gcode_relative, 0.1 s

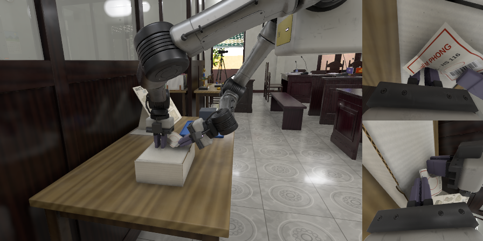R 406 -4 883, 87 -1 -49, 49 0 87, 2. L 492 2 872, 2 0 -100, -100 -1 -2, 13. Base. Camera 225 758 1172, 23 -94 -26, -97 -23 -3

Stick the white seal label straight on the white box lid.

T1 G91 G1 X0.0 Y0.0 Z0.0 A0.0 B0.0 C0.0 S13.5
T2 G91 G1 X-0.2 Y-0.1 Z0.1 A0.0 B0.7 C0.1 S13.0
